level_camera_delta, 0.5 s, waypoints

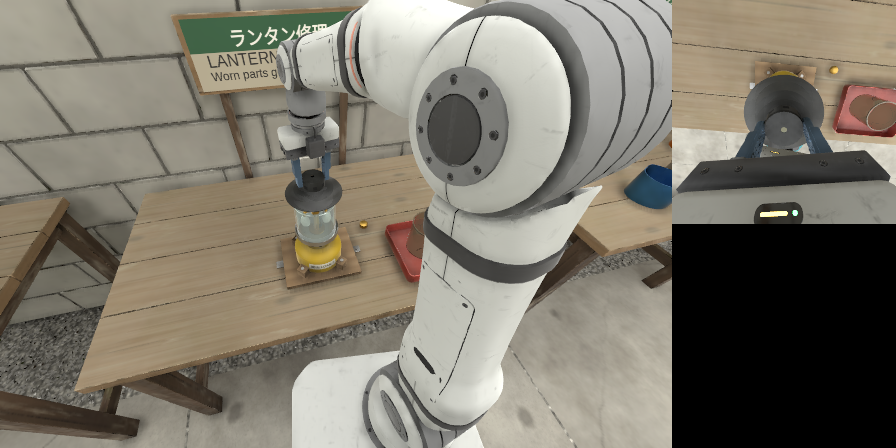R -53 364 472, 0 100 0, 91 0 42, 53. Camera 676, 0 74 67, 100 0 0

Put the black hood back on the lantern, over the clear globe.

R500526500500500500490
